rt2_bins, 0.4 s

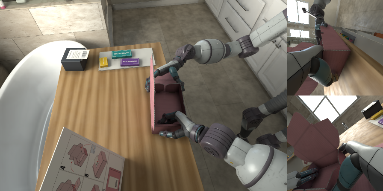R 729 -111 45, 15 95 -28, 99 -15 0, 119, tips 22 -22 146, 29 143 143, 6 143 146. L 785 96 27, 73 -8 -68, 11 99 0, 4, tips 20 -48 152, 30 -72 153, 6 -73 153. Base. Camera 897 404 723, -7 -59 -81, -99 14 -2

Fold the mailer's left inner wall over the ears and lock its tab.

0 128 128 128 128 128 128 0 128 128 128 128 128 128 128 127 129 127 127 129 128 131 128 240 124 148 135 128 118 131 128 121 130 128 128 128
